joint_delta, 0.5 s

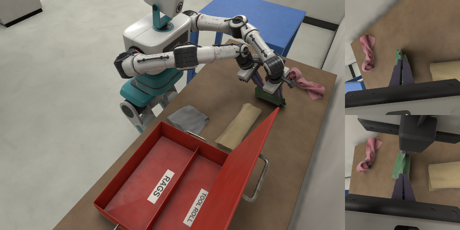R joints 118 -6 -114 79 93 -45 105, 554 171 100, 49 36 -79, -14 -87 -48, 2. L joints 105 1 -110 45 86 -95 -150, 648 158 99, 22 44 -87, -13 -87 -47, 4. Torso joints 287. Base. Camera 704 -803 904, -38 53 -76, 81 59 1

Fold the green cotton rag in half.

R503467534445521474477498 L525534505521495481476499 B500500500
